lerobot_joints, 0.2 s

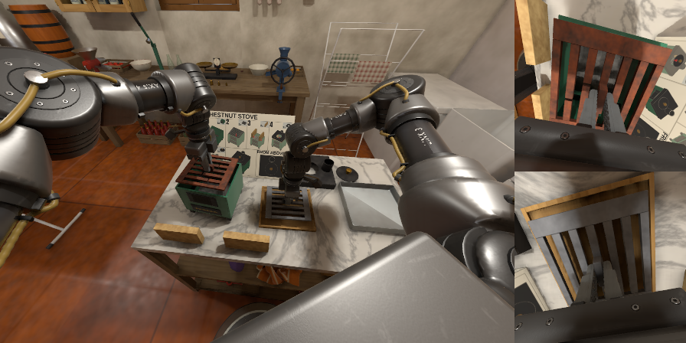R joints 99 41 -122 117 -63 -6 99, 447 -298 59, 0 0 -100, -89 46 0, 12. L joints 111 -16 -123 56 -68 38 38, 592 -38 216, 0 0 -100, 82 -58 0, 12. Torso joints 778. Base. Head -23 46. Camera 127 -32 635, 64 -27 -72, -38 -92 0
{"right_j1.pos": 98.7, "right_j2.pos": 41.4, "right_j3.pos": -122.4, "right_j4.pos": 116.7, "right_j5.pos": -63.2, "right_j6.pos": -5.8, "right_j7.pos": 99.2, "right_grip.pos": 11, "left_j1.pos": 111.0, "left_j2.pos": -15.7, "left_j3.pos": -122.9, "left_j4.pos": 56.2, "left_j5.pos": -68.1, "left_j6.pos": 38.0, "left_j7.pos": 38.0, "left_grip.pos": 11, "t1.pos": 778.3, "forward.pos": 0.0, "left.pos": 0.0, "turn_left.pos": 0.0, "pan.pos": -22.5, "tilt.pos": 45.9}

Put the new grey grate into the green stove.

{"right_j1.pos": 99.0, "right_j2.pos": 41.5, "right_j3.pos": -122.3, "right_j4.pos": 117.2, "right_j5.pos": -63.5, "right_j6.pos": -5.7, "right_j7.pos": 99.6, "right_grip.pos": 0, "left_j1.pos": 111.4, "left_j2.pos": -15.4, "left_j3.pos": -122.5, "left_j4.pos": 56.9, "left_j5.pos": -68.2, "left_j6.pos": 37.8, "left_j7.pos": 38.2, "left_grip.pos": 0, "t1.pos": 778.9, "forward.pos": 0.1, "left.pos": 0.0, "turn_left.pos": 0.0, "pan.pos": -22.4, "tilt.pos": 45.9}
